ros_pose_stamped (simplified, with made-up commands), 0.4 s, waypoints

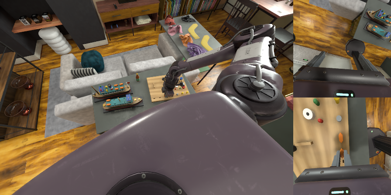R 326 -349 45, 0 0 -100, -93 36 0, 11. L 348 383 499, 0 0 -100, 0 -100 0, 110. Base. Head -31 65. Camera 106 -32 745, 36 -22 -90, -52 -85 0
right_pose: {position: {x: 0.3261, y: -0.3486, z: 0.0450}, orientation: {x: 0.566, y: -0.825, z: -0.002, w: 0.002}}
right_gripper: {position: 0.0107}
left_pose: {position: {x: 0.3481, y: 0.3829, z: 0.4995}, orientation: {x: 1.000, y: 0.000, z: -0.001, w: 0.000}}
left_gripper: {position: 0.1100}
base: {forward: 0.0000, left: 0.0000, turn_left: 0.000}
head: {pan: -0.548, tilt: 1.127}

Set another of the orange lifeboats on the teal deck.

right_pose: {position: {x: 0.3671, y: -0.2208, z: 0.1228}, orientation: {x: 0.566, y: -0.825, z: -0.001, w: 0.002}}
right_gripper: {position: 0.0000}
left_pose: {position: {x: 0.3482, y: 0.3833, z: 0.4993}, orientation: {x: 1.000, y: 0.000, z: 0.000, w: 0.000}}
